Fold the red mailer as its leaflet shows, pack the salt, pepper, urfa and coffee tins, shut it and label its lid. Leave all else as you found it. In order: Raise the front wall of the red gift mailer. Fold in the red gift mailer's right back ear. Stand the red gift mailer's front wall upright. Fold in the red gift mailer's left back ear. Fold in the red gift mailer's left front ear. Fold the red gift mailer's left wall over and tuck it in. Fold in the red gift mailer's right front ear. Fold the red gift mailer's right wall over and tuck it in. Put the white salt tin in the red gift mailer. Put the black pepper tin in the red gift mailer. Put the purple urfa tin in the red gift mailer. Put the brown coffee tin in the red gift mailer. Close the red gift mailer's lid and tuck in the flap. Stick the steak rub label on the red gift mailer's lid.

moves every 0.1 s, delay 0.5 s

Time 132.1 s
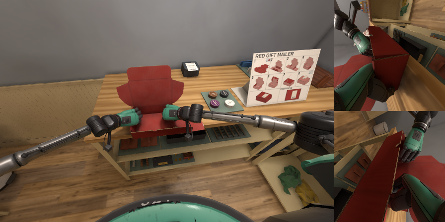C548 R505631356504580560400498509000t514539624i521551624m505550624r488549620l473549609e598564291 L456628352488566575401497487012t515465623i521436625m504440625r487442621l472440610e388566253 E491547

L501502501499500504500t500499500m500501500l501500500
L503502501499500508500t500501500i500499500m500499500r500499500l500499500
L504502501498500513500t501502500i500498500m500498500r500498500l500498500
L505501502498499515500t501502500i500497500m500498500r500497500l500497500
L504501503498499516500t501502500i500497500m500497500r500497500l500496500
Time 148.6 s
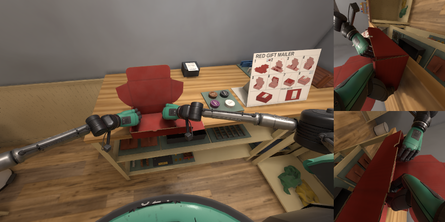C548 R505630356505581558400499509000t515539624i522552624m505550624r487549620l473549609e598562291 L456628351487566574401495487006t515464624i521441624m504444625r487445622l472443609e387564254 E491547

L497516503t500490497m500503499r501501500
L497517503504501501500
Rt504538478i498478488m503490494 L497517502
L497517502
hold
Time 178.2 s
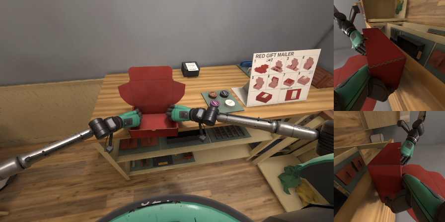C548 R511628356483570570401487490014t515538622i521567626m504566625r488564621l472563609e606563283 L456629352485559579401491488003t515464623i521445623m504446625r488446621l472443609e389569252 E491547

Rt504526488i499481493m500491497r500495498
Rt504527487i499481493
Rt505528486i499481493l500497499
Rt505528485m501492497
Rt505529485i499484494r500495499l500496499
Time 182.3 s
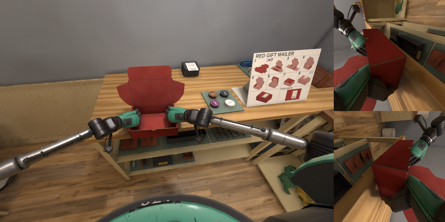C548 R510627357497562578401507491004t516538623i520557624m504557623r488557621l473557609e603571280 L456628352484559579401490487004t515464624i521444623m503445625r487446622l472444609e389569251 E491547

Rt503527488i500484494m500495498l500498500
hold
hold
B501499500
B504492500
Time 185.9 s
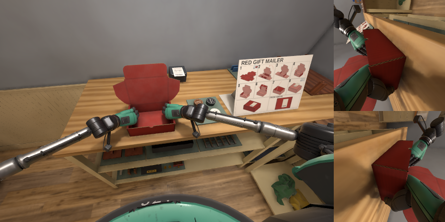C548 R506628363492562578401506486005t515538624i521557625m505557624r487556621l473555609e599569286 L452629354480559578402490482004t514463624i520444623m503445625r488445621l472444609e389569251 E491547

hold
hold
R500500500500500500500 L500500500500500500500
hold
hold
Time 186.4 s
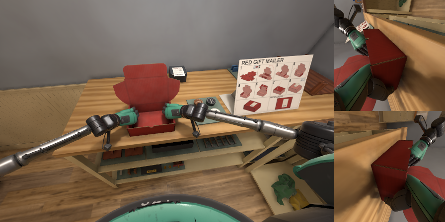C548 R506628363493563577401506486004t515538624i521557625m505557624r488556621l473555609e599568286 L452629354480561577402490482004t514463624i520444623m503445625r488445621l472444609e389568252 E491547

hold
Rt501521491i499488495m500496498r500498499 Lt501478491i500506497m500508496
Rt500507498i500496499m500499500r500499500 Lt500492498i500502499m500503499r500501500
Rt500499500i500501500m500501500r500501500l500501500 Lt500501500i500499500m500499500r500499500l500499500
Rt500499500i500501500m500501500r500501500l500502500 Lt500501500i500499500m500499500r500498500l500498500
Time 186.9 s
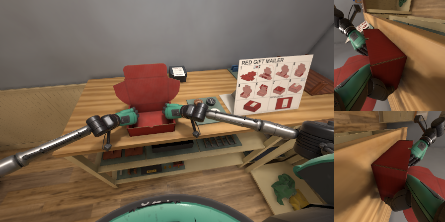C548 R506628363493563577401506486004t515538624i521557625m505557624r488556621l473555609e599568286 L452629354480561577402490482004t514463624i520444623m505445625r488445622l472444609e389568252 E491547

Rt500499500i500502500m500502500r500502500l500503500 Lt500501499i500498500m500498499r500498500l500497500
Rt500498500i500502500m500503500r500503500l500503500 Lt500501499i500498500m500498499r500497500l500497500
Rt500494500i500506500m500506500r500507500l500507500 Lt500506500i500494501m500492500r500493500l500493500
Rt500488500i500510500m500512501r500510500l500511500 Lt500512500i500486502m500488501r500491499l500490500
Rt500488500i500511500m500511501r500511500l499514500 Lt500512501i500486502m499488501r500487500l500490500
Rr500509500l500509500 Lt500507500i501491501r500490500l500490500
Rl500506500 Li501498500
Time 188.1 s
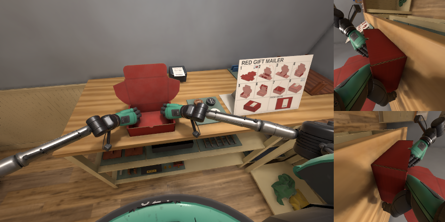C548 R506628363493563577401506486035t515522624i521572625m504572625r488572621l473573610e599568286 L452629354480561577402490482036t514478624i521426625m504428626r488428622l472427610e389568252 E491547

R505465493 L497463492
R509464491 L494461488
R512466489 L493464485
R509477492 L495477489
R504491496 L498491495
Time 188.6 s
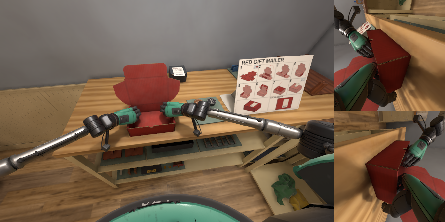C549 R506622362493562578401507486036t515521624i521572625m504572625r488573621l473575610e600567285 L452623353480557580402491483036t514479624i521428625m504428626r488427622l472425610e388568250 E491547

L499499500
hold
hold
Rt500497501i501505501m500502500r500499500
Rt499487502i501515502m500511502r500488495l501494499
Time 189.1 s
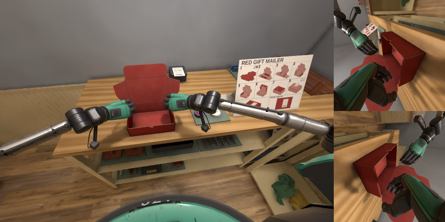C548 R510607358493562579401507486036t515521624i521572625m504572625r488573621l473575610e608559283 L449607348481557580402491483036t514479624i521428625m504428626r488427622l472425610e381559245 E491547

Rt500475501i502526501m501522502r501471476l505475489
Rt500473498i502525498m502528500r502469456l507465470
Rt500481496i502517496m502522498r500484458l504474456
Ri501507498m501512498r501497473l501492467
Rt500496499r501501489l500500482
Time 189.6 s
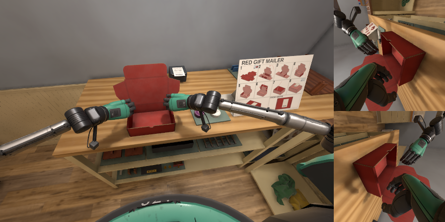C548 R510607358493562578401507486041t515519625i521576626m504574625r488572621l473574610e608559283 L449607348480557580402491483036t514479624i521428625m504428626r488427622l472425610e381559245 E491547

Rr501500495l501500496
Rl501500498
R502499500500501501500t500508502i500497501m500497500l500501498 L499499500499499500500t501498500i500503500m500503499r500503500l500502500
R515499502496505503500t500512501i500491501m500492500 L496495499494497497500t501496500i500502500m500502500l500503500
R530499503491509504500t500511501i500488501m500488500l500500499 L493489498488494494500t501486498i500507499m500504499
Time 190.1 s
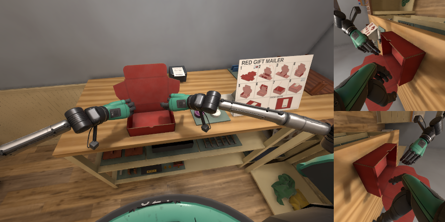C548 R510607358493562578401507486096t515489623i524603625m506606625r490540570l478539564e608559283 L449607348480557580402491483036t514479624i521428625m504428626r488427622l472425610e381559245 E491547

R539498504488511505500t500504500i500490500m500489500 L491487498485492492500t500499500i500501500m500501500
R540498504488512506500t500503500i500497500m500495500 L491487497485491491500
R540498505488513506500t500503500i500501500m500499500 L490488497485491491500
R539499505488513505500t500514501i500496501m500495500r500500498l500500498 L489488497485491492500
R539499505488512505500t500503500i500499500m500498500r500500499l500500499 L489488498485492492500
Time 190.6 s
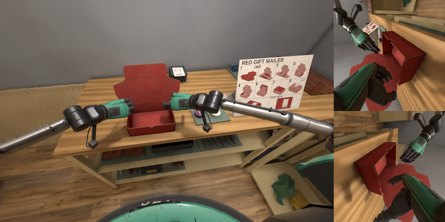C548 R514607358495564576401504490087t515497625i524598626m506600625r490540566l479539560e609558282 L448606347480562576402492480031t515476624i521430625m504430625r488430621l472428610e381558245 E491547

R540500505488512506500t501512500i500494500m500493500r500500498l500500499 L489489498485492492500
R540500505488512506500t500494499i500501499m500502500r500500501l500500501 L489491498485491492500
R540501505488512505500 L488492497485491492500
R540501504487512505500 L487494497485491492500
R540501505487513505500m500501500 L486495497485492492500
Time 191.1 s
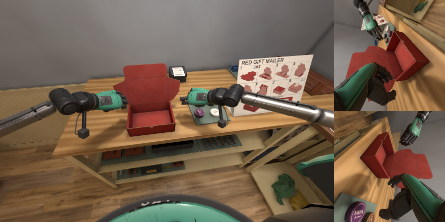C548 R534607360503579561401494512068t515508625i524591626m506590625r490540565l479539559e617550275 L443601345480582554406500466029t515475624i521431625m504431625r488430621l472428610e379552247 E491547

R540501505488513506500 L486497497485492491500
R537502504489512505500 L486498497485491491500
R524501502493507503500 L485499496485491492500
R510500501497503501500 L486499496486492493500
L491500498491495495500
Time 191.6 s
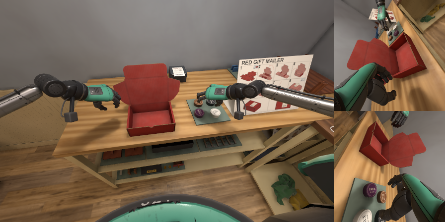C548 R555608361505591542407490534073t515503624i524591625m506591625r490540566l478539560e621544269 L437597343487595528412502452030t515476624i521431625m504431625r488430621l472428610e379549248 E491547

L496500499
R499500500
hold
hold
hold
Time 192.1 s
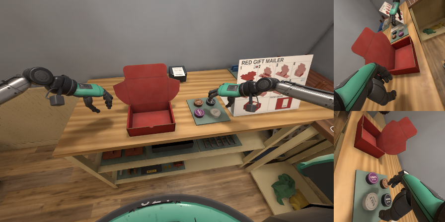C548 R567609363504596529413489548074t515503624i524591625m506591625r490540566l478539560e622541267 L431597340499600502420501439030t515476624i521431625m504431625r488430621l472428610e379548249 E491547

R500499499
L500500499
hold
R500500499
hold
hold
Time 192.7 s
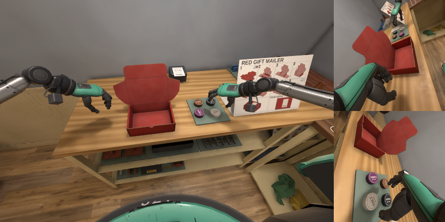C548 R567609363505596529413490548074t515503624i524591625m506591625r490540566l478539560e622542267 L430597340500600500421501439030t515476624i521431625m504431625r488430621l472428610e379549249 E491547

R500512499
R500525499
R500532499
R500530499
R500525499
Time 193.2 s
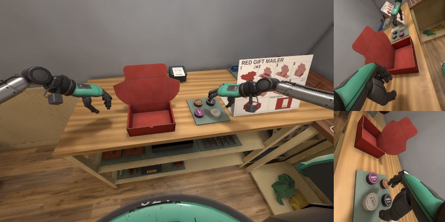C548 R567609362505596529413490548074t515503624i524591625m506591625r490540566l478539560e623541267 L430597340500600501421501439030t515476624i521431625m504431625r488430621l472428610e379548249 E491547

R500521499
R500518500
R500516500
R500509500
hold
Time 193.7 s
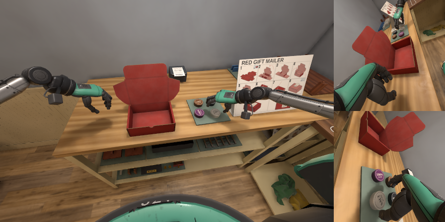C548 R567620362505596529413490548074t515503624i524591625m506591625r490540566l478539560e621545268 L430597340500600501421501439030t515476624i521431625m504431625r488430621l472428610e379548249 E491547

R501501500
Rt500504500i500497500m500497500
Rt500509500i500491500m500492500
Rt500513500i500488500m500488500
Rt501513500i500488500m500488500
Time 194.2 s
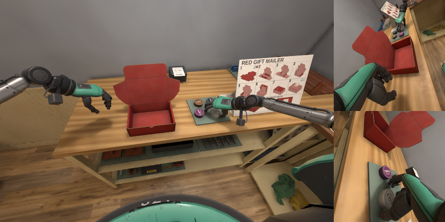C548 R567628362505596529413490548074t515502624i524591625m506591625r490540566l478539560e620549270 L430597340500600501421501439030t515476624i521431625m504431625r488430621l472428610e379548249 E491547

R499500500t501502500i500499500m500499500
Rt501507500i500498500m500498499r500500499l501500499
Rt502513498i500496499m500495498r500500497l501500497
Rt502517498i499493499m500492498
Rr500500497l501500497
Rt501517497i499491499m500489498r500500497
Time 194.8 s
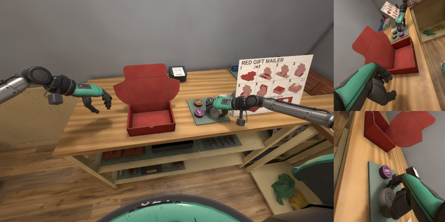C548 R567629362505596529413490548052t514513624i524579625m506580626r490540566l478539560e620549270 L430597340500600501421501439030t515476624i521431625m504431625r488430621l472428610e379548249 E491547

Rl500500498
Rr500500497l500500498
Rl500500498
R500499500m500491498r500501497l500501498
R500494500
R500487500
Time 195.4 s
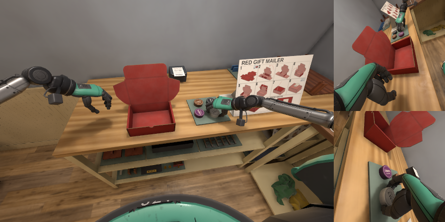C548 R567629362505596529413490548048t515515624i523577625m506579625r491540561l479539555e620549270 L430597340500600501421501439030t515476624i521431625m504431625r488430621l472428610e379548249 E491547

R500474500r499501499l500501499
R499464499
R497458499500499500500
R490459498499498500500r500501499l500501499
R475469495498496501500e500493503
R458481492497494501500e495500512
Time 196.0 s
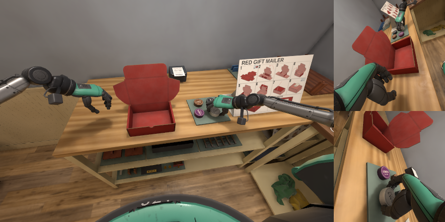C548 R567625362505596529413490548048t515515624i524577625m507579625r491541558l479540552e620548269 L430597340500600500421500439030t515476624i521431625m504431625r488430621l472428610e379548249 E491547

R448489490496492501500
R445492489496492501500
R446494489496492501500
R446494489496492501500
R447495489496492501500
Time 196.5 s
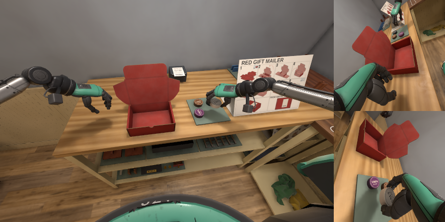C548 R560607360503596528411490545048t515515624i524577625m507579625r490542556l478542551e622542268 L430597340500600501421501439030t515476624i521431625m504431625r488430621l472428610e379548249 E491547

R448496490496492501500
R449498490496492501500
R449499490496493501500e475510525
R450499490497493501500t500518497r500501499e473508525
R450499490497493501500e471508524
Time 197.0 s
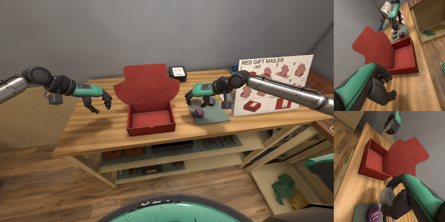C548 R533604354498598521406492532048t515515624i524577625m507579625r490542556l478542551e616547278 L430597340500600501421500439030t515476624i521431625m504431625r488430621l472428610e379549249 E491547

R450500489497492502500
R453500490497493502500
R470499493498495501500
R488499497
R500499500500500500500
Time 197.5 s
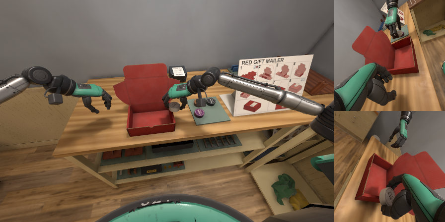C548 R507603349495599514402492520048t515515624i524577625m507579625r490543556l478542551e603553291 L430597340500600500421500439030t515476624i521431625m504431625r488430621l472428610e379548249 E491547

hold
R501501501501500500500
R498510507505500499500
R495521514510501499500
R495526517512501499500
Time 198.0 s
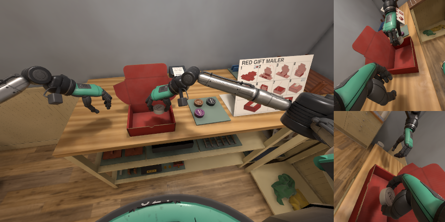C548 R491603345493599509401491512048t514515624i524577625m507579625r490543556l478542551e592557298 L430597340500600501421501439030t515476624i521431625m504431625r488430621l472428610e379548249 E491547

R496526517511501499500
R497526514508500499500
R498527512505500499500
R499526510503500500500
R499525508
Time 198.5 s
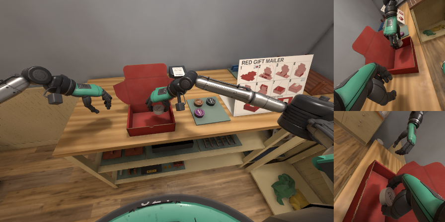C548 R490609349494598518401491512048t514515624i524577625m507579625r490543556l478542551e590558299 L430597340500600501421501439030t515476624i521431625m504431625r488430621l472428610e379548249 E491547

R499521505
R499517503e494503501
R500512501
R500509500t500513498i500494499m499493499
R500506499t500504500i500498500m500498500
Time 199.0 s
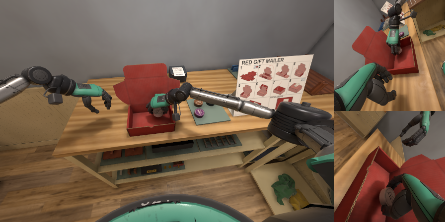C548 R489622356495596528401491512048t514515624i524577625m507579625r490543556l478542551e586564298 L430597340500600501421501439030t515476624i521431625m504431625r488430621l472428610e379548249 E491547

R500502500t500499500i500501500m500501500
Rt500499500i500502500
Rt500499500i500502500m500502500
Rt500498500i500502500m500502500
Rt500495500i500506500m500505500r500499501l500499501
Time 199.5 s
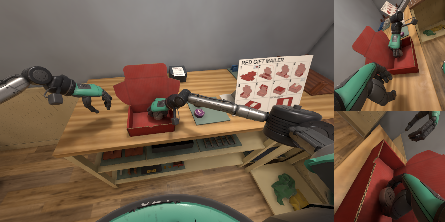C548 R488630358495596528401491512049t514515624i524577625m506579625r490543556l478542551e583566298 L430597340500600501421501439030t515476624i521431625m504431625r488430621l472428610e379548249 E491547

Rt501494500m500504500r500499502
Rt501494500m500502500r500499505l501498505
Rr500499504l500499503
Rt502497500r500499507l501499505
Rl500499504
Rr500499504l501499504
Rl500500502
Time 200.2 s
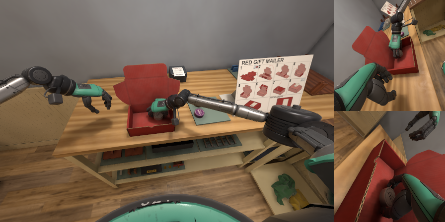C548 R488630358495596528401491512060t514510624i524584625m506585625r490542557l478541552e583566298 L430597340500600501421501439030t515476624i521431625m504431625r488430621l472428610e379548249 E491547

hold
R501498499t502499501
R501487497
R501474494t501500500
R501466492t499502500
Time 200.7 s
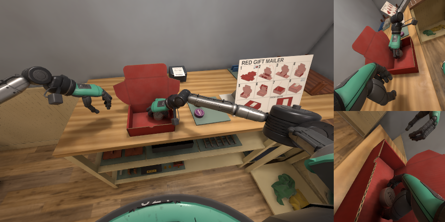C548 R488630358495596528401491512063t515507624i524585625m506585625r490540566l479539559e583566298 L430597340500600501421501439030t515476624i521431625m504431625r488430621l472428610e379548249 E491547

R502465490498500500500
R502463486493500500500
R505462483489500501500t500497500i500504500m500503500
R517466487488503502500t500494500i500507500m500506500
R531473494490507501500t500495500
R544485505495511500500e530485485
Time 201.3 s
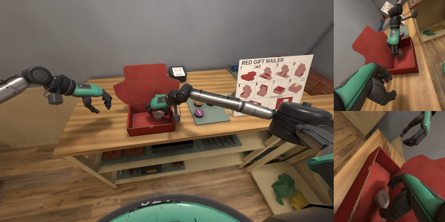C548 R489620355495596528401491511063t516507625i524585625m506585625r490540566l478539559e586564298 L430597340500600500421501439030t515476624i521431625m504431625r488430621l472428610e379548249 E491547

R551494513500514499500
R555499517502515499500
R554500518503515499500
R553502520503515498500
R550502522504515498500
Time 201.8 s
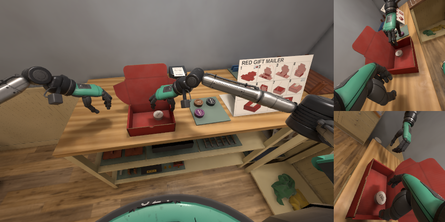C548 R498604349494599513402492519073t515503625i524591625m507591625r490540566l478539559e594557297 L430597340500600500421501439030t515476624i521431625m504431625r488430621l472428610e379548249 E491547

R548503525504515498500
R546504526503514498500
R545505528503514498500
R544506528503514498500
R543506529504514498500e503496498
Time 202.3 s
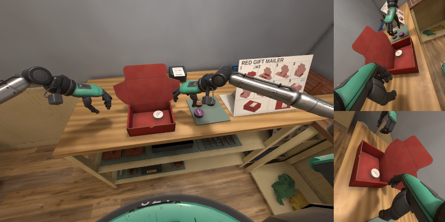C548 R525604359500598518410492544074t515502625i524592625m507591625r490540566l478539559e608551286 L430597340500600501421501439030t515476624i521431625m504431625r488430621l472428610e379549249 E491547

R543505529504514499500
R543505529504514499500
R540505526503513498500
R526503517502508499500
R510501507501503499500
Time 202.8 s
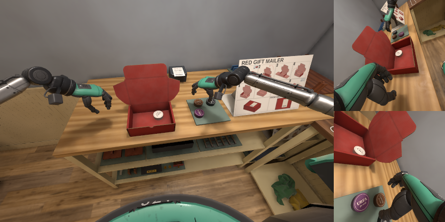C548 R548606373509597522424492564074t515502625i524592625m506591625r490540566l478539559e613549281 L430597340500600501421501439030t515476624i521431625m504431625r488430621l472428610e379549249 E491547

hold
hold
hold
hold
R500513500
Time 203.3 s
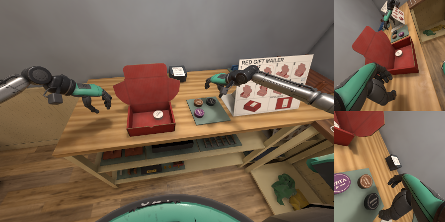C548 R566608385515596525438490577074t515502625i524592625m506591625r490540566l478539559e613549281 L430597340500600501421500439030t515476624i521431625m504431625r488430621l472428610e379548249 E491547

R500526500
R500533500
R500529501
R500525500
R500520500
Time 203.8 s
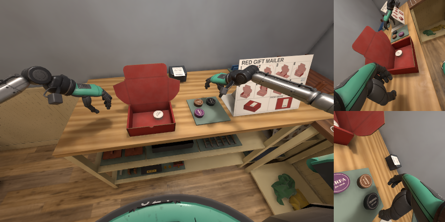C548 R566609385515596525437490577074t515502625i524592625m506591625r490540566l478539559e613549281 L430597340500600501421501439030t515476624i521431625m504431625r488430621l472428610e379548249 E491547

R501518500
R500516500
R499510500
R500504500
hold
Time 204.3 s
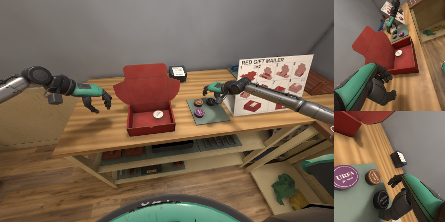C548 R566623385515596525438490577074t515502625i524592625m506591625r490540566l478539559e610554283 L430597340500600501421501439030t515476624i521431625m504431625r488430621l472428610e379548249 E491547

Rt500502500i500496500m500497500
Rt500507500i500490500m500491500
Rt500511500i500487500m500488500
Rt500511500i500487500m500488500
R500500500t501510500i500495500m500495500
Rt501509500i500496500m500495500
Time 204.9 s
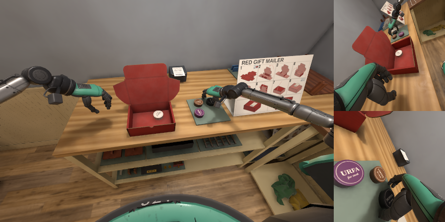C548 R566628385516596525438490577075t515502625i524592625m506591625r490540566l478539559e609556283 L430597340500600501421501439030t515476624i521431625m504431625r488430621l472428610e379548249 E491547

Rt501504500i499498500m500498500
Rt501509499i499494499m500494498r500500498l501500497
Rt501515498i499492499m500492498r500500497
hold
Rt501518497i499491499m500490498r500500497l501500498
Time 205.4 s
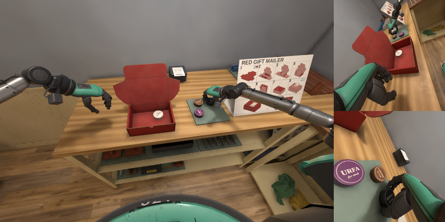C548 R566628385516596525438490577051t514512625i524577625m506578625r490540566l478539559e609556283 L430597340500600501421501439030t515476624i521431625m504431625r488430621l472428610e379548249 E491547

Ri499490499m499489498r500500497l501500498
Rl500500498
R500499500m500490498r500500497l500500498
R500494500
R500486500t501519498r499501498l500501498
R500473500
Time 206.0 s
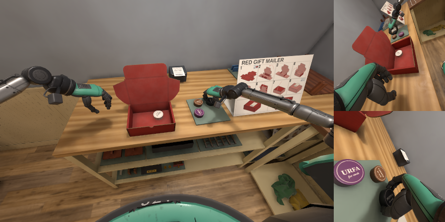C548 R566628385516596525438490577048t514513624i524575625m507577625r491540562l479539556e609556283 L430597340500600501421501439030t515476624i521431625m504431625r488430621l472428610e379548249 E491547

R499463499
R496457497i499492498r500501499l500501499e509482497
R490459494499498500500
R475470485498493501500
R460484477497489502500r500501499l500501499
